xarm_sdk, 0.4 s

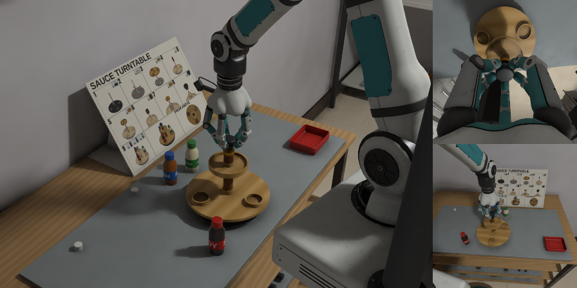R 519 -38 219, -1 0 -100, -75 -66 1, 34, tips 0 -25 147, 24 -8 147, 15 20 147, -14 20 148, -24 -8 147. Base. Camera -256 758 931, 60 -58 -55, -70 -72 0
arm.set_servo_cartesian([518.9, -38.2, 218.5, 179.6, 0.1, -48.3])
arm.set_gripper_position(181)
arm.move_thumb(0.0, -25.0, 147.3)
arm.move_index(23.6, -7.6, 146.9)
arm.move_middle(14.8, 20.1, 147.0)
arm.move_ring(-14.3, 19.9, 147.6)
arm.move_little(-23.6, -7.8, 146.9)
base.move(0.0, 0.0, 0.0)

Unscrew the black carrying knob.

arm.set_servo_cartesian([519.1, -39.0, 218.2, 180.0, 0.1, -40.5])
arm.set_gripper_position(87)
arm.move_thumb(0.0, -14.0, 142.6)
arm.move_index(10.4, -3.2, 141.0)
arm.move_middle(6.2, 8.5, 140.0)
arm.move_ring(-4.6, 7.2, 139.9)
arm.move_little(-10.0, -3.4, 140.1)
base.move(-0.1, -0.2, 0.0)
